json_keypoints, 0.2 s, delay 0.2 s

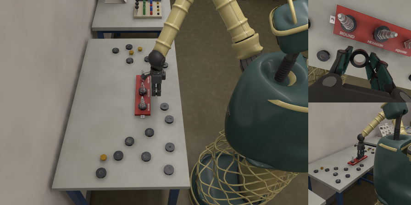R 569 -193 101, 0 0 -100, 10 -100 0, 48. Base. Camera 509 769 1153, 5 -64 -77, -100 -8 1
{"arm": {"points": [569.1, -193.0, 221.1, 565.8, -158.9, 101.2, 572.4, -226.5, 101.0]}, "base": [0.0, 0.0, 0.000]}

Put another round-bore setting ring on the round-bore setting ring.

{"arm": {"points": [628.2, -139.4, 271.4, 625.6, -109.8, 151.5, 631.3, -167.7, 151.3]}, "base": [-0.2, 0.0, 0.000]}
